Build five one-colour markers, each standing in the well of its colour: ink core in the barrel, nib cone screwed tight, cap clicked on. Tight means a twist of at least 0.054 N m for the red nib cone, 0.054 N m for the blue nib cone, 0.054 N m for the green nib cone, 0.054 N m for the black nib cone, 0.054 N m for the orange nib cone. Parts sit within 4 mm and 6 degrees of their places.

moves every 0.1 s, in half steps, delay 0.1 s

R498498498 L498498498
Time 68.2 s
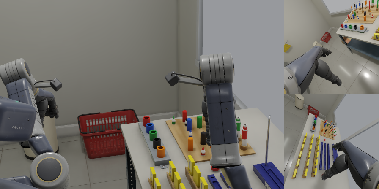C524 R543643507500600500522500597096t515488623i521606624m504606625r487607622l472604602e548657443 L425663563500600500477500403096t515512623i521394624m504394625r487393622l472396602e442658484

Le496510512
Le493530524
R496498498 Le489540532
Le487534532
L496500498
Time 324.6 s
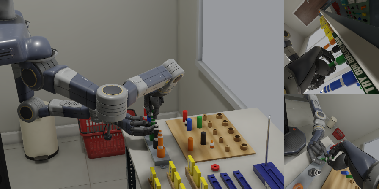C524 R507698640500600499462501592007t515536624i524558625m506559625r490540562l479539556e473646557 L505711640600505507493501600012t514467624i524440625m506439625r490457556l478458551e379710686

R494498502500588498500l500500498e465440457
R496498502500572500500m500491496r500501497l500500498
R496498502502564500500l500501498e488434490
R496498502500562498500e498414506
R494498500500560500500r500501498l500501499
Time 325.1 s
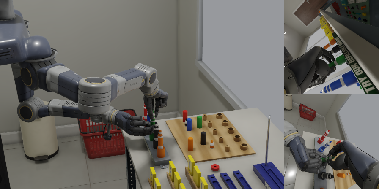C524 R507698640500600500539500592006t515537623i524558625m506558625r490541558l479540552e465631547 L505711640600505507492501600012t514467624i524440626m506439625r490457556l478458551e379710686

R494498502500556500500
R496498502500556500500
R496498502500562500500t503516494i498491497m500492496r499501499l500501499e523508521
R498498504500574500500t503514495m500493497
R498498506500584500500t503517494i498490497m500492496r499501500e552522557 Lt503482494
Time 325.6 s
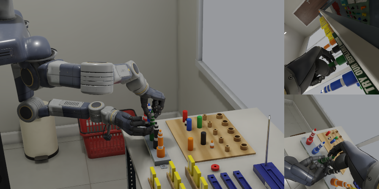C524 R506698640500600499582500557006t515537623i524558625m506558625r490542556l478541551e468623552 L505711640600505508492500600012t514467624i524440625m506439625r490457556l478458551e379710686

R498498506500596500500t503517493i497489496m500491496r500501500
R498498506500606500500e565524598
R498498504500612500500
R500498502498612500500e547524607
R498498502498580500500e528504575
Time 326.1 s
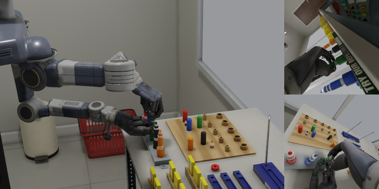C524 R506698641500600501595500468007t515536623i524558625m506558625r490543556l478542551e483630573 L505711640600505508492501600012t515467625i524440626m506439625r490457556l478458551e379710686

R496498500498534500500
Ri498490496m499492496
Rt502512496i499493497m500495497
R498498502
Rm500495498
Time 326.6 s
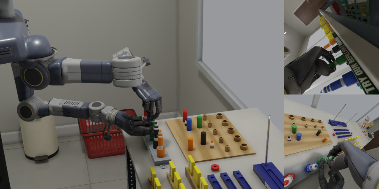C524 R506698641500600500577500436006t515536623i524558625m506558625r490543556l478542551e487631583 L505711640600505508492500600012t515467625i524440625m506439625r490457556l478458551e379709687

Ri498493498
R498496502
R498496502
hold
hold
R498496502500494500500t501508497i499495498m500496498
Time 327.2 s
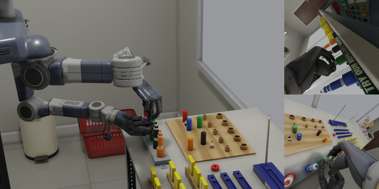C524 R506698641500600500577500436007t515536623i524558625m506558625r490543556l478542551e487631583 L505711640600505508492501600012t515467625i524440625m506439625r490457556l478458551e379709687

R498496500500486500500t500502500i500499500m500499500
R496498500500474500500t500499500i500501500m500501500
R496498500500458500500t500498500i500503500m500503500e487484464
R496498500500430500500t500497500i500503500m500504500
R494496500500404500500i500503500e457474409
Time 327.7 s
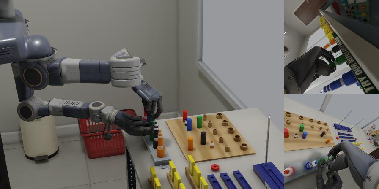C524 R507698641500600500589500454011t515534624i524560626m506560625r490543556l478542551e485629578 L505711640600505508492501600012t515467625i524440625m506439625r490457556l478458551e379709687

R494498498500394500500t500498500m500502500e443472398
R496498496502396500500i500503500m500502500r500499502l500499501
R498498498502410500500t500498500r500498506l501498505e442480428
R498498500500424500500r500499504l500498504
R498500500500430500500r500499503l501498506e469490471
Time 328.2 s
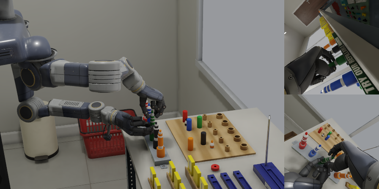C524 R506698640500600499590500543018t515531624i524564626m506564625r490542558l478541552e471622555 L505711640600505508492500600012t515467625i524440625m506439625r490457556l478458551e379710687

R500498500502436500500r500498504
R500498498502442500500l501500504
R500498498500444500500r500499503l500500502
R500498502500442500500
R500500502500436500500r500501501
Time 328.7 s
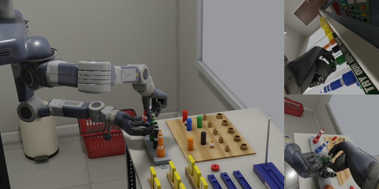C524 R506697640500600499550501586020t515530624i524565626m506564625r490539564l479539559e465622549 L505711640600505508492500600012t515467625i524440625m506439625r490457556l478458551e379710687

R498500500500428500500r500501501
R496498500500422500500e527562525
R498498502500408500500
R500498504500396498500e552532565
R500500504500392498500
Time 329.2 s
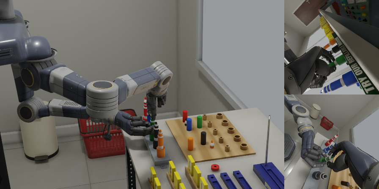C524 R507697640500600500481500598020t515530624i524565626m506564625r490540566l478539559e471640553 L505711640600505508492500600012t515467625i524440625m506439625r490457556l478458551e379710687

R498500502498392500500e559500594
R496500502498392500500
R496496504498402500500e539486591
R496496502498442498500
R498498500498482498500
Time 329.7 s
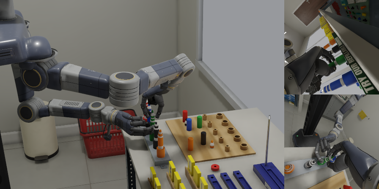C524 R507698641499600500407499537020t515530624i524565626m506564625r490540566l478539559e485641577 L505711640600505508492500600012t515467625i524440625m506439625r490457556l478458551e379710687

hold
hold
hold
hold
R496500500
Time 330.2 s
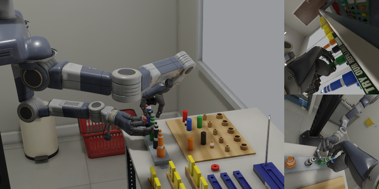C524 R507697641500600500404500529020t515530624i524565626m506564625r490540566l478539559e486641579 L505711640600505508492500600012t515467625i524440625m506439625r490457556l478458551e379710687

hold
hold
hold
hold
hold
Re500518504
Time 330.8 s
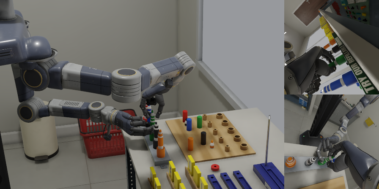C524 R507698640500600500404500529020t515530624i524565626m506564625r490540566l478539559e486641579 L505711640600505508492500600012t515467625i524440625m506439625r490457556l478458551e379710687

Re498534504
Rt500503501i500494500m500495500
R498498500500502500500
R498498500500506500500t500504500i499493500m500495500
R498498500500510500500t500504500i499498500m500498500
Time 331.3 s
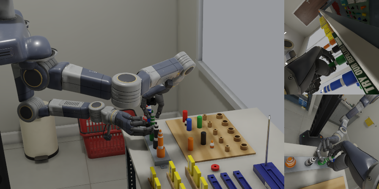C524 R507698640500600500405500530014t515532625i524560626m506561625r490540566l478539559e485645579 L505711640600505508492500600012t515467625i524440625m506439625r490457556l478458551e379710687

R498498500500516500500t501505499i499497499m500498499
R498498500500526498500t501512496i499494497m500495497r500500498l501501498e491498476
R496500500500542498500t502519492i498490495m500491495r500500497 Lt501481493i497513495
R496498500500566500500i498490496r500500497l501500497
R498498498500582500500t502518493i498489497m500490496r500500497l500500498
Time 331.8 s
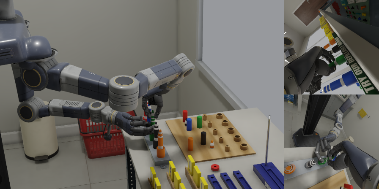C524 R507698640500600499414501551007t515536624i524558625m506559625r490540564l479540558e483646573 L505711640600505508492501600012t515467625i524440625m506439625r490457556l478458551e379710686

R496498498500588500500r500500497l500500498
R496498498502590498500i498489496r500500497l500500498
R496498500500590498500t503518493r500500497l501501498e448500433
R496498500500588500500
R496498500500588500500r500501497l500501498e461474453
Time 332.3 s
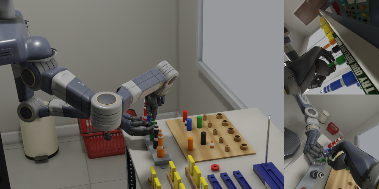C524 R507698640500600499480501598007t515536624i524557625m507559625r490540560l479540554e470650554 L505711640600505507493500600012t514467624i523440625m506439625r490457556l478458551e379710686

R494500500500584498500
R494500500500578498500
R494498502500574500500i498491497m499489495r499501499l500501498e496480494
R496498502500574502500i498492497
R496500502500574500500t504512496i499496498m499491496r500501499
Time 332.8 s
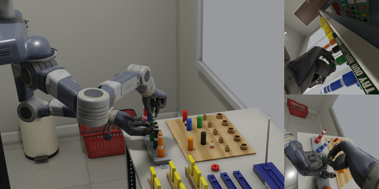C524 R506698640500600499554500584006t513536623i524555625m507559625r490541557l478541552e463642546 L505711640600505507493500600012t514467624i523440625m506439625r490457556l478458551e379710686

R496500502500578500500t506513496i498495498r500502499
R498498504500586500500t507513496e545514547
R500498504500590500500t508515495i498494498m499490495
R500498504500590498500t507517494m499488494e560512582
R498498502498592500500t503515495i500498500
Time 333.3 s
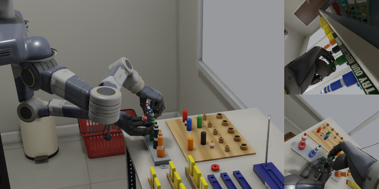C524 R506698641500600500597500523005t515537624i523553624m506560626r490543556l478542551e472646556 L505711640600505507493500600012t514467624i523440625m506439624r490457556l478458551e379710686

R498498500498592500500t499510497i500501501m500488495e551512595
R496500498498590500500t496508497i500498499m501491496e545478591
R494500496498590502500t496509496i499496498m500490496e539448585
R494498496498576502500t497511496i499495498e526452569
R494498498498542500500t497512495
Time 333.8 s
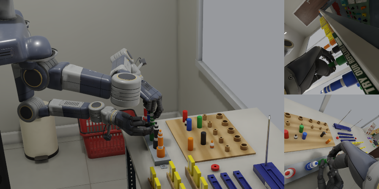C524 R507698641501600501581500441000t520542622i523552624m507561626r490543556l478542551e486642580 L505711640600505507493500600012t514467624i523440625m506439624r490457556l478458551e379710687

Ri499495498m499488495
hold
Rt497510496i499495498
R496498502500500500500m500489496
hold
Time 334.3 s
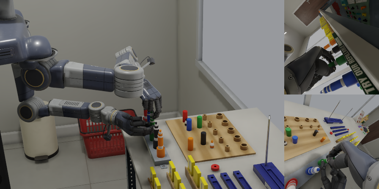C524 R507697641502600500568499427000t520542623i523553624m506560626r490543556l478542551e487640585 L505711640600505507493500600012t514467624i523440625m506439624r490457556l478458551e379710687

Lt504481494m500507498
hold
R498498500500500500500
hold
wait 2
R492500498500496504500
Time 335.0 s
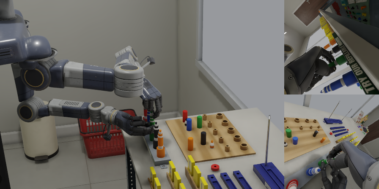C524 R507697642503600500568498427000t519542623i523552624m506559626r490543556l478542551e488640585 L505711640600505507493500600012t515467624i523440625m506439625r490457556l478458551e379710687

R490500496500490506500t497505498i500499500m500494497r500499502l500499501e498484490
R490498496500480504500t496493500i501509501m500502498r500499504l501499503e496462484
R492494496500468502500t495484501i502515501m500508499r500497507l501497506e493446476
R494486496500450502500t495483502i500514501m500509500r500499505l500498505e485440462
R496478498500434502500t496486501m500507500l500499503e476448443
